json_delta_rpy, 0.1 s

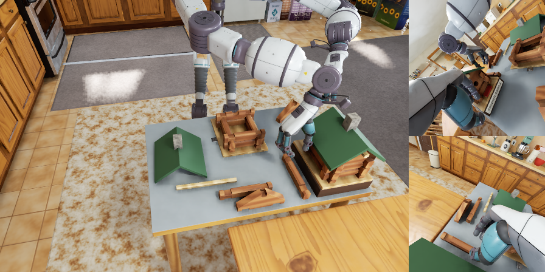R 815 269 132, 12 25 -96, 24 -95 -22, 32, tips 21 32 153, 30 84 155, 6 84 155. L 555 443 173, 31 14 -94, -89 38 -24, 36, tips 22 -30 153, 30 -86 154, 5 -86 154. Base. Camera 1473 -38 823, -72 -2 -69, -2 100 0

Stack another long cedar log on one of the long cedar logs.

{"right": {"position": {"x": 0.1, "y": 0.5, "z": -14.8}}}
